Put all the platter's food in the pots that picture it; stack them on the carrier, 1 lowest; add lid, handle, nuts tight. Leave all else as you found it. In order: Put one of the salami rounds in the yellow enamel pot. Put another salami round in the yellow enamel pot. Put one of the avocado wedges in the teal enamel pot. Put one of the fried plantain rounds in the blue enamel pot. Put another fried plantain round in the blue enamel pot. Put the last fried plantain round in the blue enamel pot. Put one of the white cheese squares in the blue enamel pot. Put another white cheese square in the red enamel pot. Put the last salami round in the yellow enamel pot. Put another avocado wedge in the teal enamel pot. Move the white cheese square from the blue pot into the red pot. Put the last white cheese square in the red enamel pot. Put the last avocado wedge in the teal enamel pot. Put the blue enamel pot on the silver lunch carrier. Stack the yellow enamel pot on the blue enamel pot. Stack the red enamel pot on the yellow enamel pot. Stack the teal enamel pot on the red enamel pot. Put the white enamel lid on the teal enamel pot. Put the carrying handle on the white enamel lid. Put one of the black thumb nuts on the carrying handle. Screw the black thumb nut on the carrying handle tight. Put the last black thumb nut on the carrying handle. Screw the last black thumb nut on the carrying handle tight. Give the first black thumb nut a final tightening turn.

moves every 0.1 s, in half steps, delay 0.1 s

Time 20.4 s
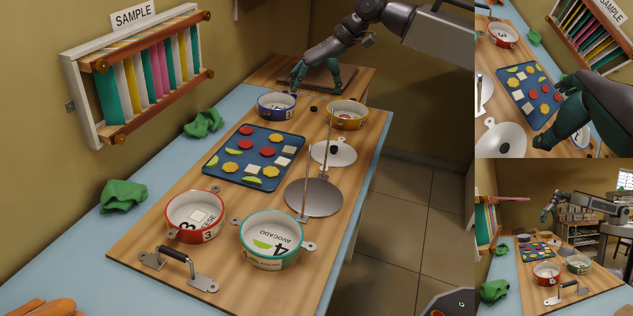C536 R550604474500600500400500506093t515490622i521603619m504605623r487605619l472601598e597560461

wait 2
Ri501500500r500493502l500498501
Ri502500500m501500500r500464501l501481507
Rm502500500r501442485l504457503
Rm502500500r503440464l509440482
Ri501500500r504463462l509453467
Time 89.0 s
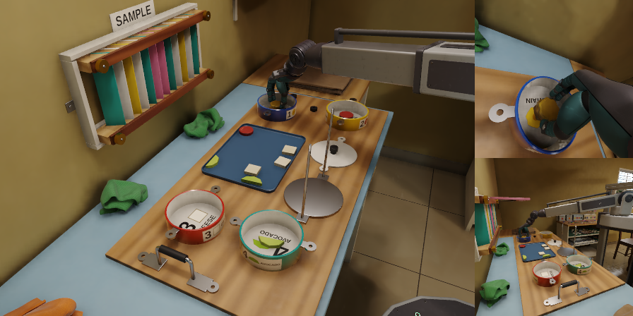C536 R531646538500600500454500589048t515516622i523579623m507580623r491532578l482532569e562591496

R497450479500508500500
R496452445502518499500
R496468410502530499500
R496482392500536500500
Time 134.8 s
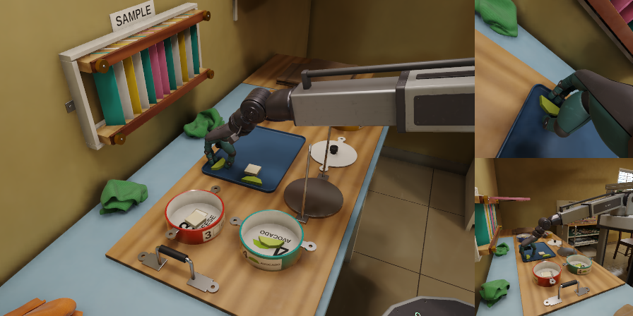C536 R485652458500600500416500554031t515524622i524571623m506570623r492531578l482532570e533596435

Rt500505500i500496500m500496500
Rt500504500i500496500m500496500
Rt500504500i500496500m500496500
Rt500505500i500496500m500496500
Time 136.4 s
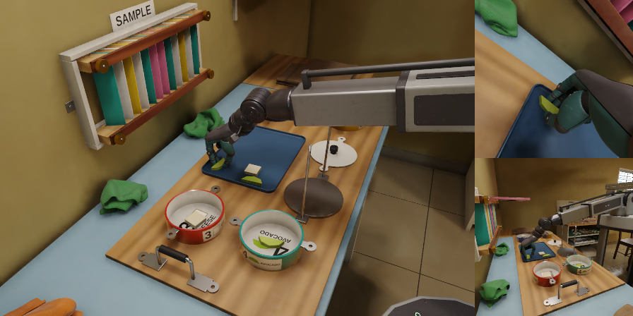C536 R485652457500600500416500554017t515531622i524563623m507563623r492529569l483531560e533595435

R510442469500508500500t501506498i499497499r500500497
R525438441500516500500t501505499i499497500r500501498l501500501
R535444419500520500500r500501499l501500502
R540452406500522500500t500507498
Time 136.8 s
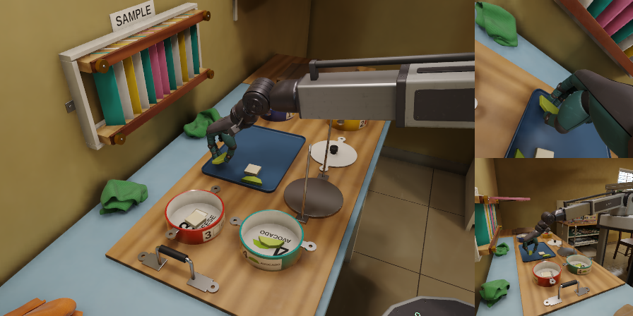C536 R489640448500600500420500560017t515531622i524564623m507563623r492529567l483531560e537584423

R542466402499522498500i500496499
R542482399499522498500t500509497i500496499m499496498r499500498l501500500
R542494399499522498500r499500497
R543500398499522498500
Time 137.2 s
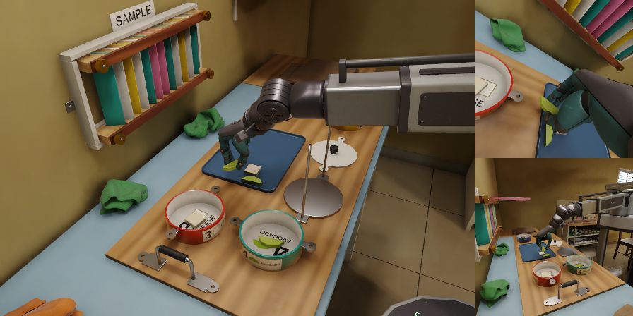C536 R498633427500600500431500573017t515531622i524563623m506562623r492529568l483531560e545580401

R543504398499522498500m500495499
R543508398499522498500
R542510396499524498500
R542512396499524498500
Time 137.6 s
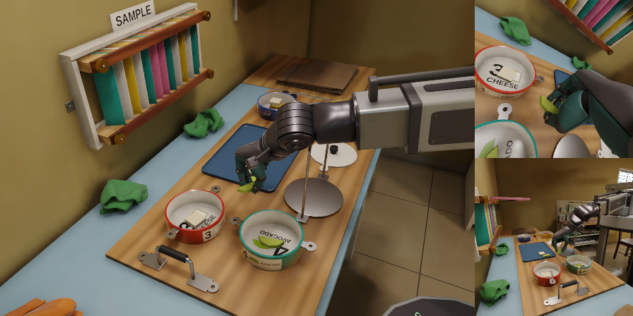C536 R508634405499600500444500583016t515531622i524563623m506562623r492529567l483531559e552580380

R538514407499520498500
R532516424499516498500
R520512447499510498500
R509506476
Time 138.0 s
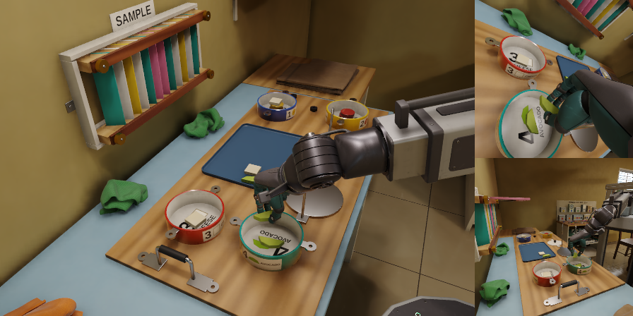C536 R516637387499600500457499590016t515531622i524563623m506562623r492529567l483531559e557582365

Rt501507498m500496498
R497502503499500498500t501506499r500500499
Rr500501500l500500502
R498512501i499497500l500500503
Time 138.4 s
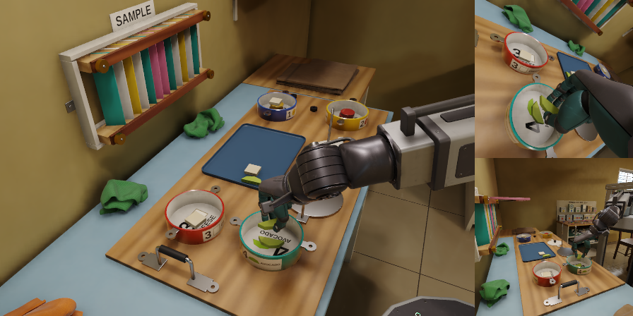C536 R517637385500600500458500591017t515531622i524563623m506562623r492529567l483531559e556582364

R497532503t500507498m500497499
R497544503
R498542504r500499500
R498534501
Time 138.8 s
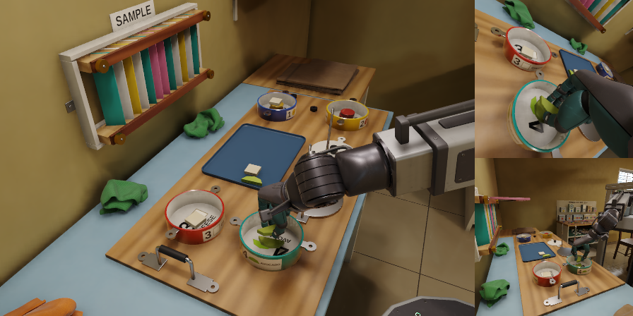C536 R517643385500600500458500591017t515531623i523563623m507562623r492530568l483531561e556587364

R498528501
R498518501t500504499i500499500m500498500r500500499
Rt501500500i500501500m500499500r500501500l500500499
Rt500499500m500501500l500500499
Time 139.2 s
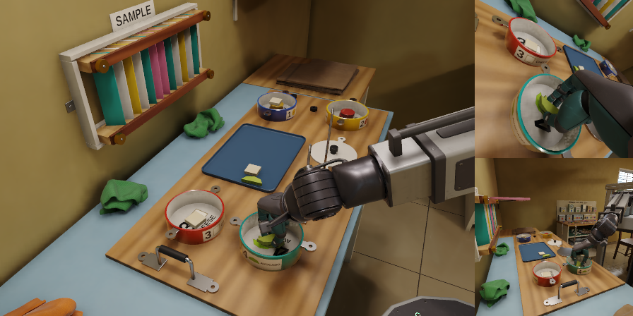C536 R516649385500600500458500591017t515531623i523563623m507562623r492529569l483531561e555592364

Rt500499500l501500500
Rt500499500i500501500m500501500l500500501
Rt500499500i500502500m500501500
Rt500496500i500504500m500504500
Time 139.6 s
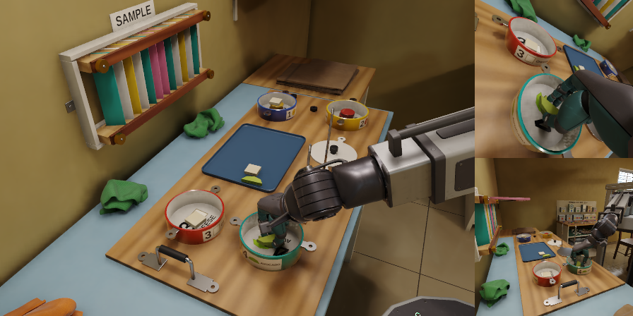C536 R516649385500600500457500591021t515528623i524565623m507564623r492530569l482531561e555592364

Rt500497500
Rt500499500r499500503l500501502
Rl500502504
Rt500501499i500499500r499501503l500502504
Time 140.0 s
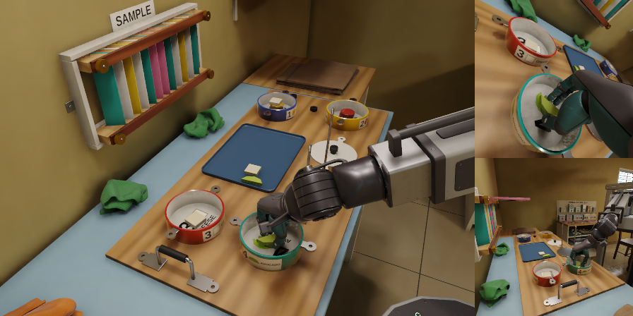C536 R516649385500600500457500591027t515526623i524568623m507567623r492530571l482531563e555592364

Rt500501499i500499500r500501503l501500505
Rr500501503l500500505
hold
Rr500500502l500501503
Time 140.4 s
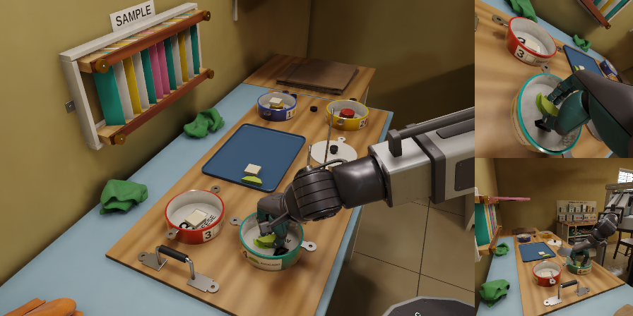C536 R516649385500600500457500591025t516527622i524567623m507568623r491532576l482532568e555592364

R500484503
R498456504r500500501
R494448527t499497500i500503500m500503500r500500501
R485462564t499494500i500507500m500507500
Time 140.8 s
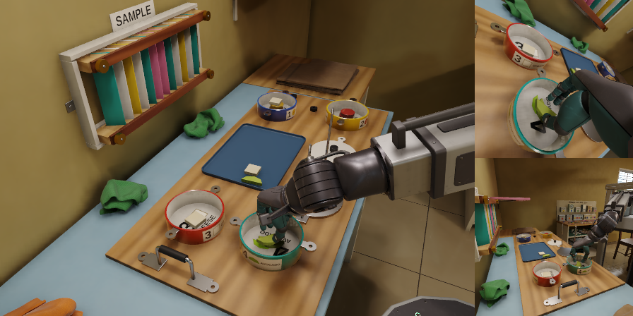C536 R516641388500600500457500591027t515526622i524568623m507568623r491532578l482532570e555586366

R477480592t500491500i500510500m500510500
R474492603t500491500i500509500m500509500
R476498606
R479498606
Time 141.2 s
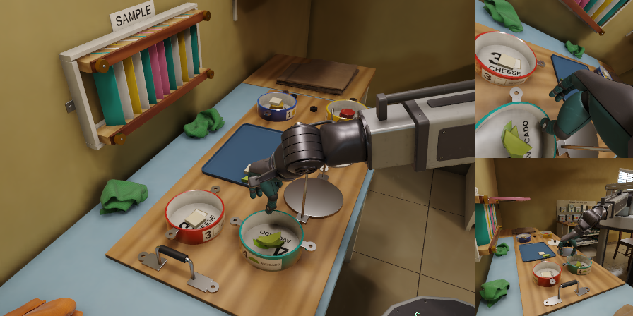C536 R511639408500600499457501590047t515517622i524579623m507579623r491532578l482533570e551584383

R483496605
R488496607500496500500
R493498607500490500500
R499498608503486500500
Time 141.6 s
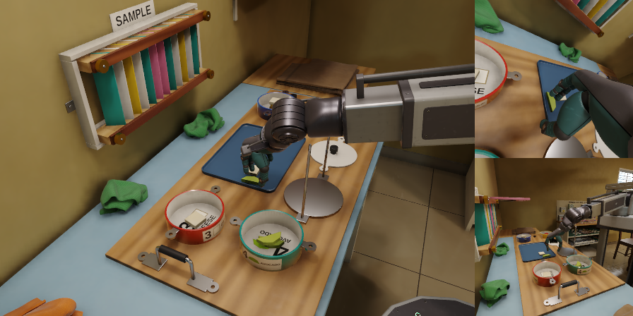C536 R509638431500600499454501589049t515516622i524579623m507580623r491532578l482533570e548583403

R502498608503484500500
R506498607501484502500
R509498607501484502500
R509498607501484502500
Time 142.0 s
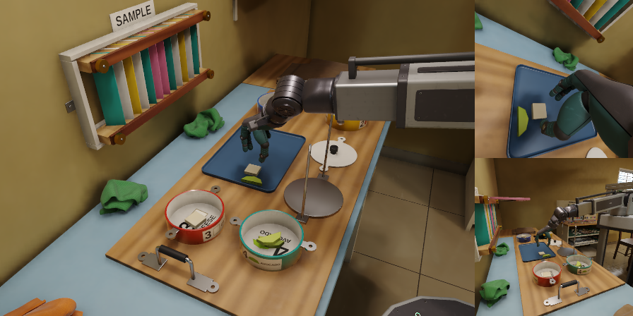C536 R510637454500600499444501583049t515516622i524579623m507580623r491532578l482533570e551583424

R509498607500484500500
R509496607500484500500
R507496605503484500500
R510496606503484500500
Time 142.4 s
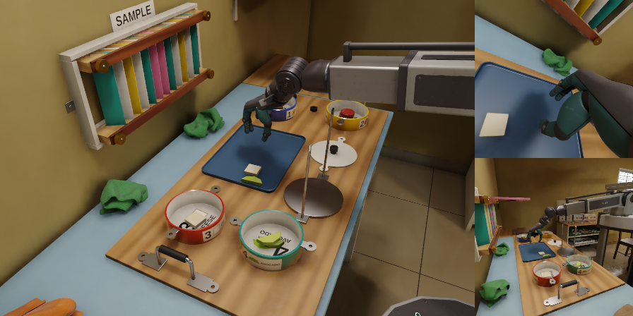C536 R512636477500600499434501575049t515516622i524579623m507580623r491532578l482533570e553582445

R512496604500484500500
R516498603500484500500
R520498602501484502500
R526496602501480502500
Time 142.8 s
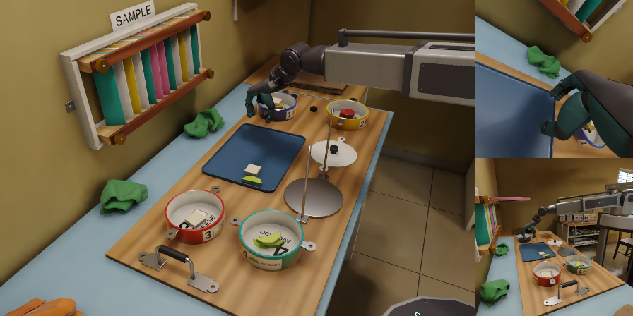C536 R515636500500600499425500566049t515516622i524579623m507580623r491532578l482533570e557582468

R530496601502478499500
R533496598502478499500
R535496597500478500500
R538496597500478500500
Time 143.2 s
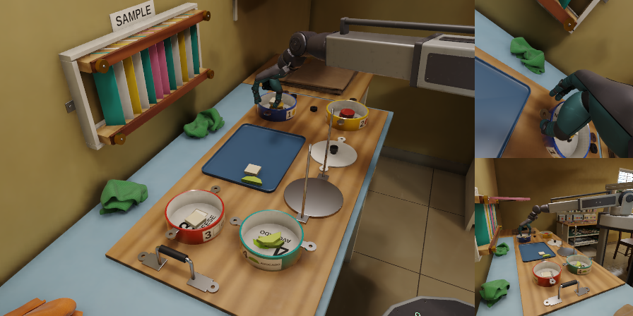C536 R523635522500600499415500553049t515516622i524579623m507580623r491532578l482533570e564582491

R537498587500478500500
R531498571500482500500
R520498547500490500500
R507500520503496500500
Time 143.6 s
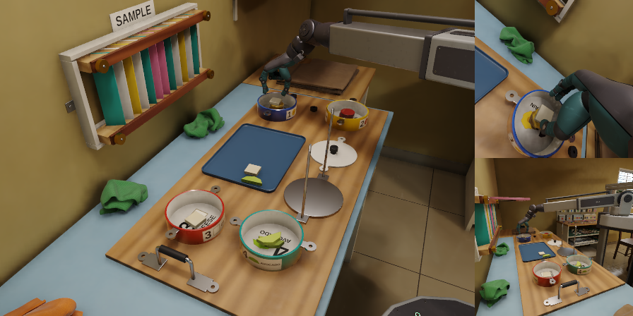C536 R529634538500600499409500541049t515516622i524579623m507580623r491532578l482533570e570581509

hold
R497500497500500500500
hold
hold
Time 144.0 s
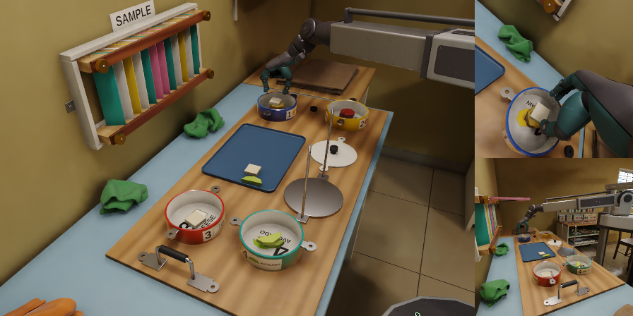C536 R530634538500600500409500541049t515516622i524579623m507580623r491532578l482533570e570582510

hold
hold
R497500497
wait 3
R502518499
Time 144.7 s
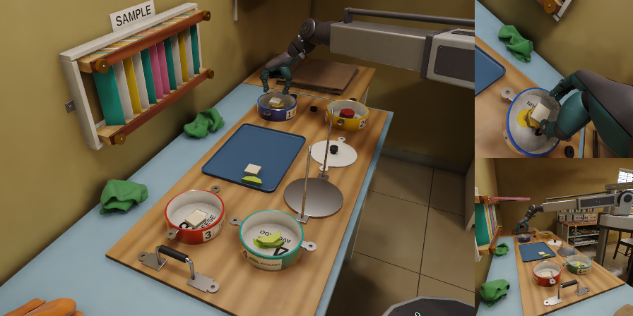C536 R529634538500600500409500541049t515516622i524579623m507580623r491532578l482533570e570582509

R502534499
R502536499500502500500
R500526500
R499522498
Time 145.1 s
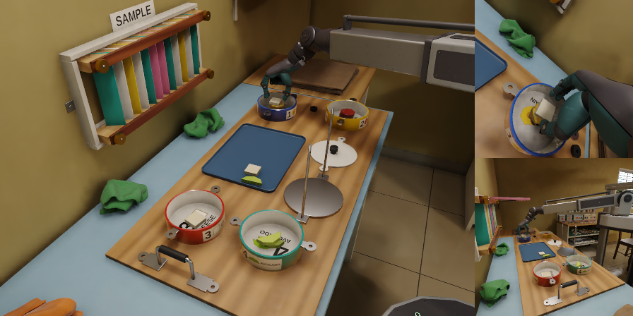C536 R530641538500600500409500542049t515516622i524579623m507580623r491532578l482533570e570587509

R499518498
R499510498
hold
hold
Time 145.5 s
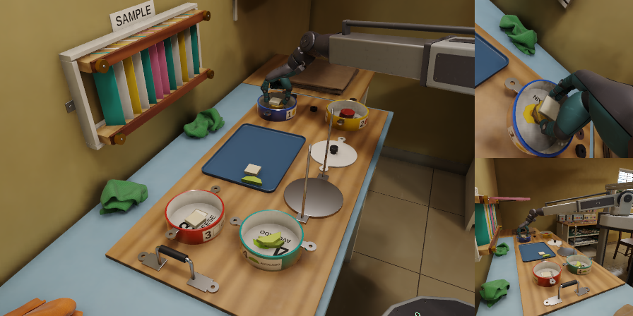C536 R530644538500600500409500542049t515516622i524579623m507580623r491532578l482533570e570590509

Rt500504500i500499500m500496500
Rt500505500i500497500m500494500
Rt500505500m500494500
Rt500502500i500496500m500494500
Rt500503500i500494500m500494500
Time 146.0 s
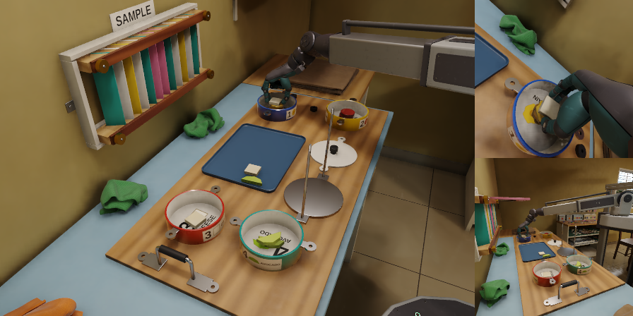C536 R530644538500600500409500542039t515520622i524576623m507573623r491532578l482533570e570590509

Rt500503500i500493500m500494500
Rt500499500i500493500m500499500
Ri500493500
Rt500503500i500497500m499497499
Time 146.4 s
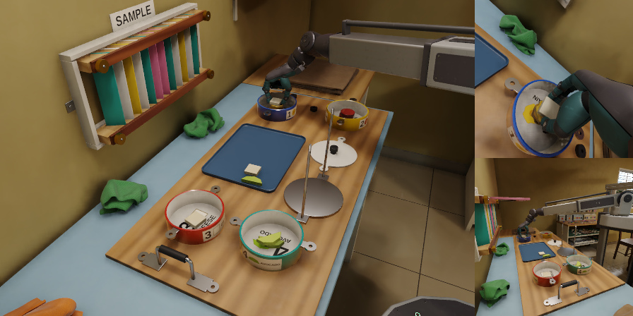C536 R530644538500600500409500542035t515519622i524569623m507570624r491532578l482533570e570590509

Rt501510498i500497499m499494498r500499497l501499499
Rt501512498m500494498r500499496l501499496
Ri499495499m500494499r500499496l502499496
Rr500499496l502499496
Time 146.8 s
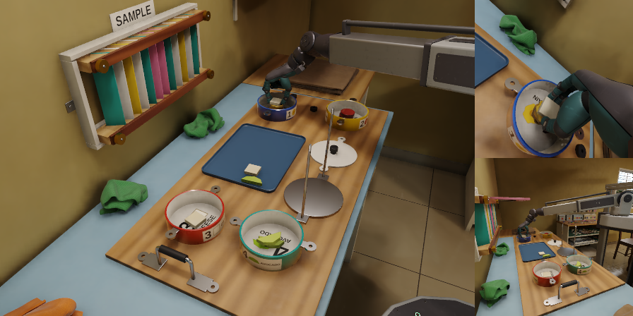C536 R530644538500600500409500542032t515521622i524569623m506568623r492531575l482531567e570590509

Rr500499496l501500496
Rr500499496l501499496
Rr500499496l501500497
Rr500499496l501500497
R498488494
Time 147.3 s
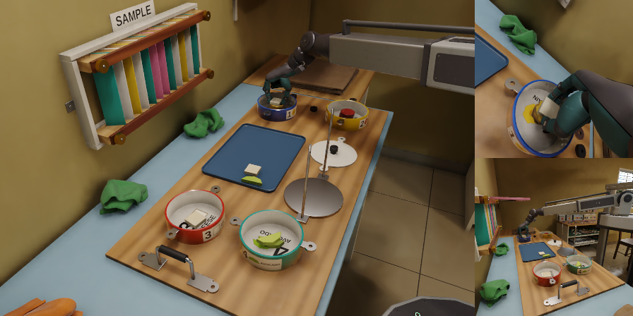C536 R530644538500600500409500542031t515521622i523568623m506568624r492529570l484531561e570590509

R494466487r500500496
R483462462502502499500
R469480431502504499500
R459494408500504500500
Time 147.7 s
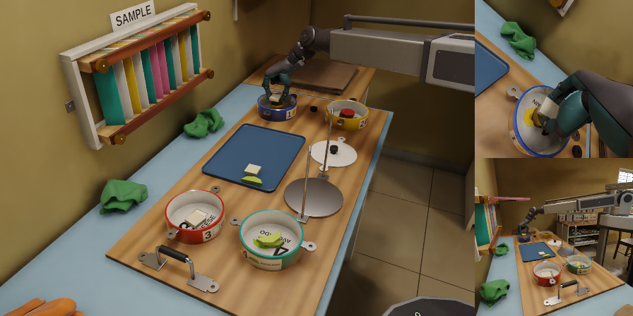C536 R529638534500600500409500542032t515521622i523568623m506568624r492529568l484531559e569585505

R457500402500504500500
R458500401499506498500
R459500402499506498500
R457500402498506501500
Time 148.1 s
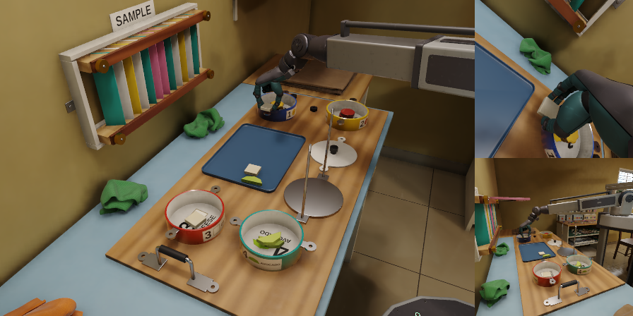C536 R519638512500600500411500546031t515521622i523568623m506568624r492529567l484531559e561584481

R457500402498504501500
R458500404500504500500
R458500404500506500500
R458500404
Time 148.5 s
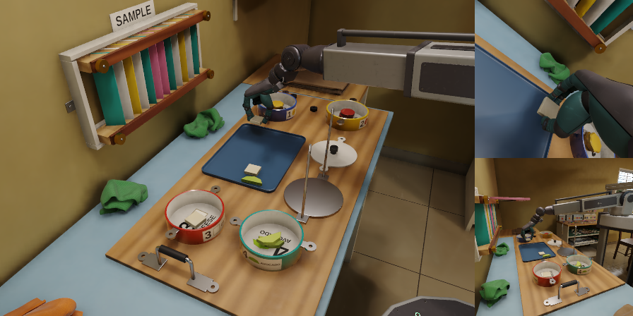C536 R510638490500600500413500550031t515521622i523568623m506568624r492529567l484531559e554584461

R458498404500504500500
R457498402500506500500
R458500404499506498500
R458500404497504500500
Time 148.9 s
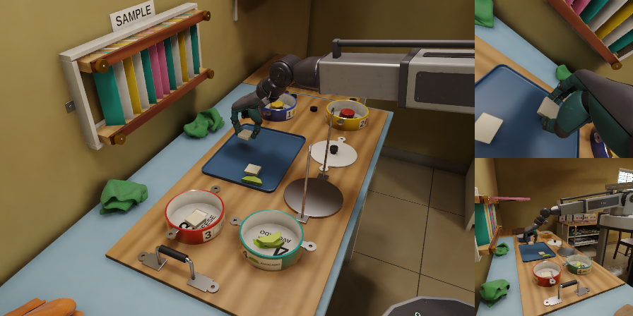C536 R501638469500600500415500553031t515521622i523568623m506568624r492529567l484531559e546584442

R458500404498504501500
R458500404500506500500
R458498404500506500500
R458498404500504500500
